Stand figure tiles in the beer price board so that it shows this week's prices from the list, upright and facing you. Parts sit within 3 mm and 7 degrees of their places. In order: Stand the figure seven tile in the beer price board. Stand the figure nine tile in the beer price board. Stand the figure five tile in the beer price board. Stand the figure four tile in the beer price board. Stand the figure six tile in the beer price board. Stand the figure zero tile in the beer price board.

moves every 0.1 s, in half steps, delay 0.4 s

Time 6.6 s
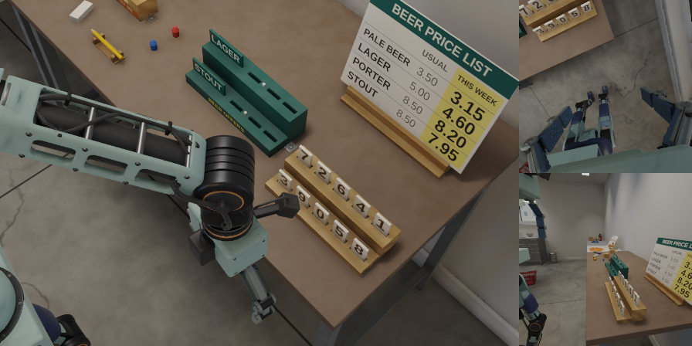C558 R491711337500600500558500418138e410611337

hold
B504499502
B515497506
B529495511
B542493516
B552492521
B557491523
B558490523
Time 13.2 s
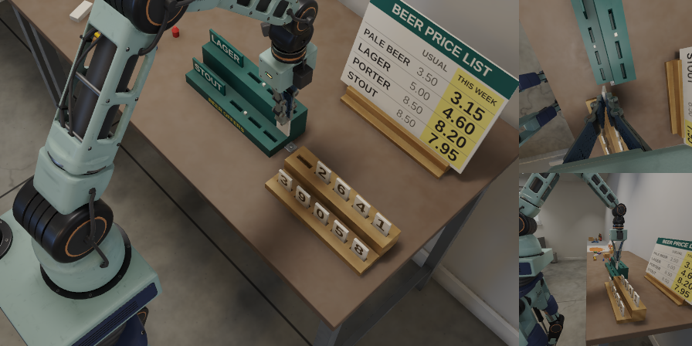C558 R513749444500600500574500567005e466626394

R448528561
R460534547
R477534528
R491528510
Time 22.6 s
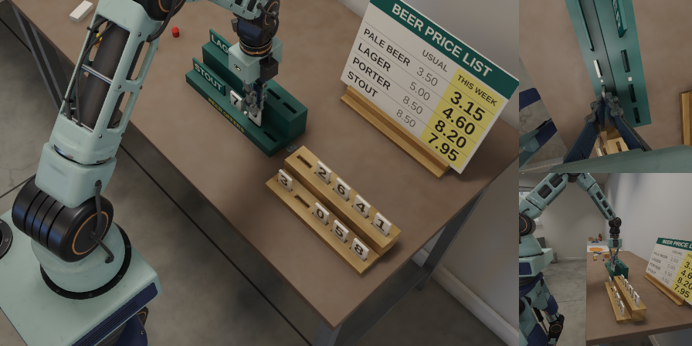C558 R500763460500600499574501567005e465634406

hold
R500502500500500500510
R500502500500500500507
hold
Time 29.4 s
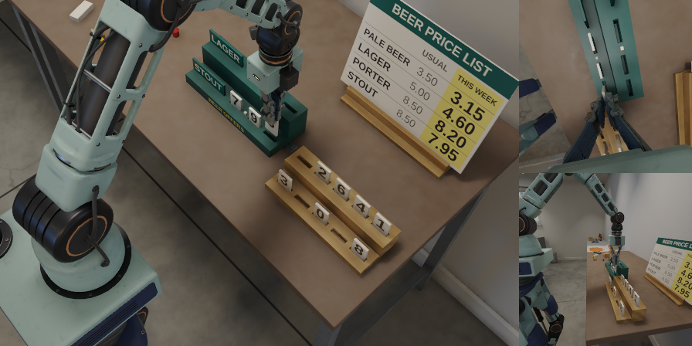C558 R508759450500600500574500567005e468629398

hold
R500502500
R500508500
R500518500
R500524500
R500524500
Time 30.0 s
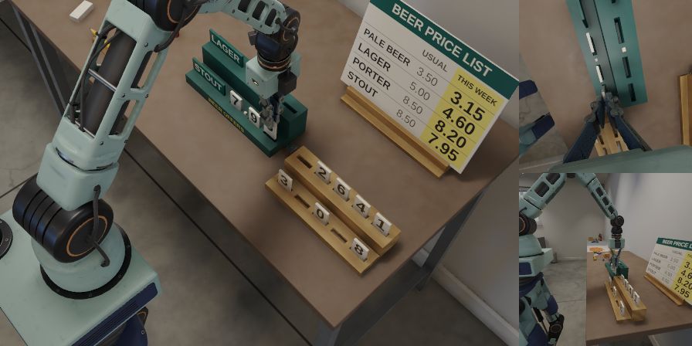C558 R508762450500600500574500567005e470631400

R500518500
R500510500
hold
hold
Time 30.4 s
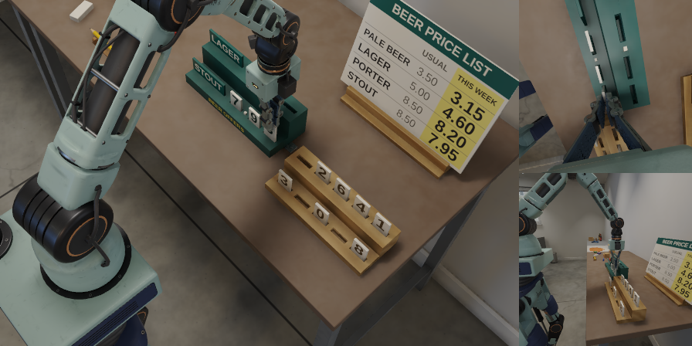C558 R508765450500600500574500567005e471633401

R501502499500500500510
R501502499500500500507
hold
hold
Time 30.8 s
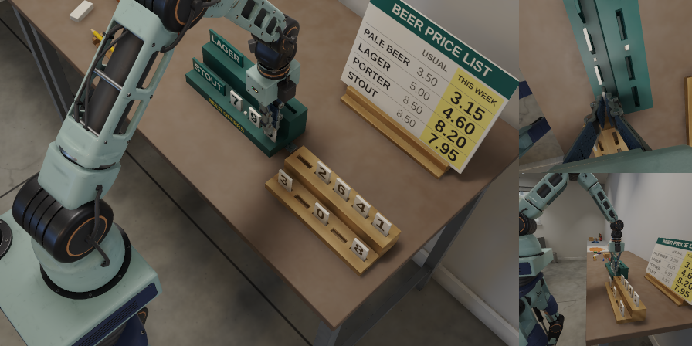C558 R508768450500600500574500567005e472634402

R499488501
R499468501e481484494
R504446496
R513432485
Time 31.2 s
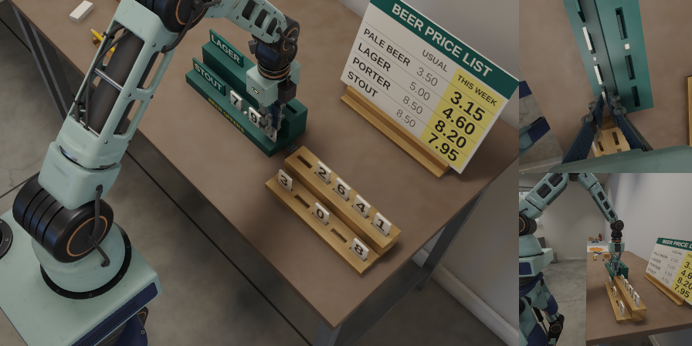C558 R509768450500600500574500567013e472634402

R532440464
R554462441
R565480424500500500507
R569488420
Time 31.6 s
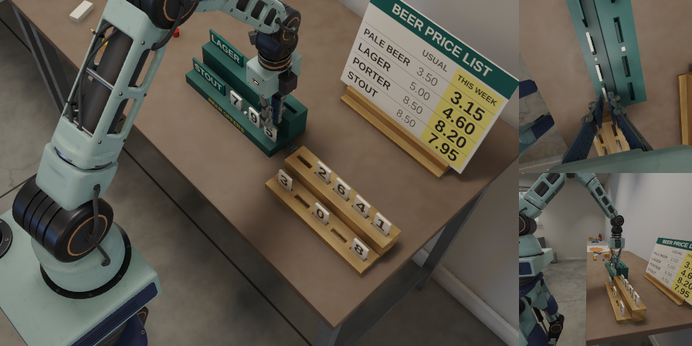C558 R509759449500600500574500567013e469631400

R568490421
R570490423
R568488421
R569488420
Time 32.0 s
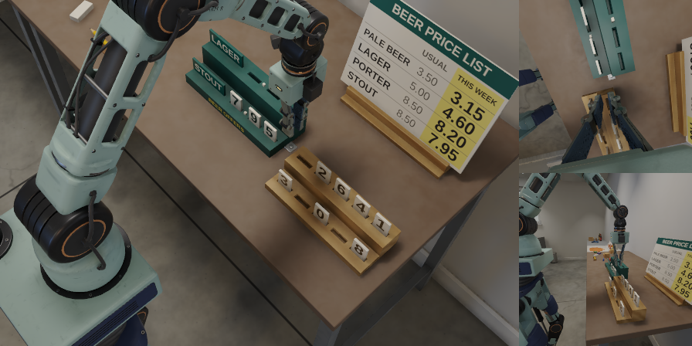C558 R521751436500600501574499567018e470626391

R569490420
R569492420
R561500429
R552512439e530518487
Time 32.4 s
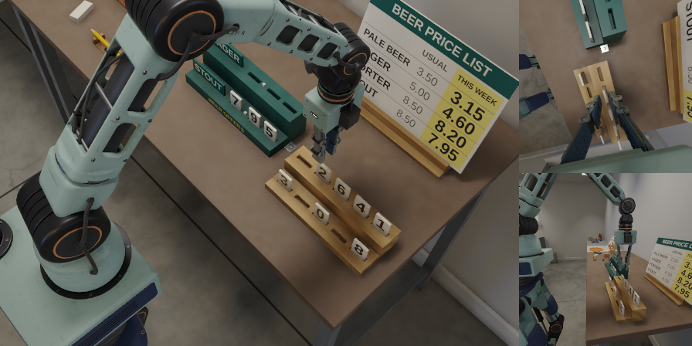C558 R536749419500600501574499567020e476626383

R536524460
R518530484
R503526497
hold
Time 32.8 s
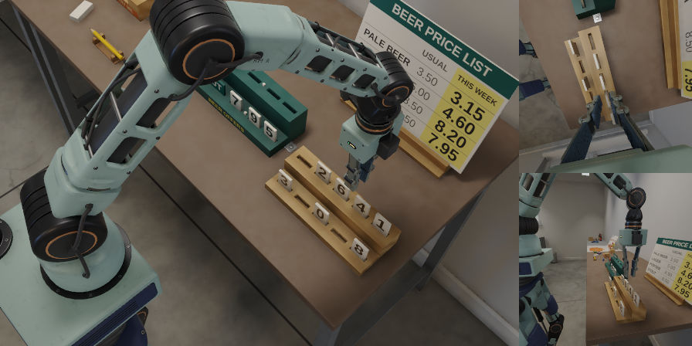C558 R551748402500600501574500567020e483628376

hold
R500500500
hold
R500506500
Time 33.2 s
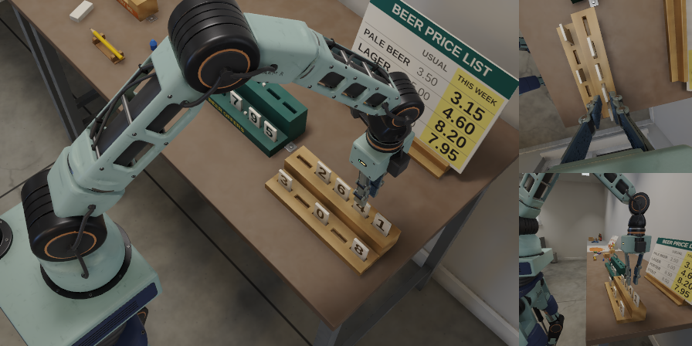C558 R554754399500600501574500567020e487632375

R497514500499500501500
R497522500
R500524500
R500522500
R500516500
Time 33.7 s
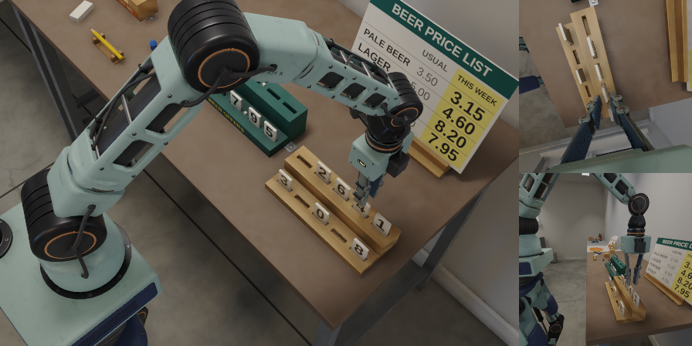C558 R554754399500600501574499567020e488632376

R500510500
R500504500
hold
R500500500500500500480
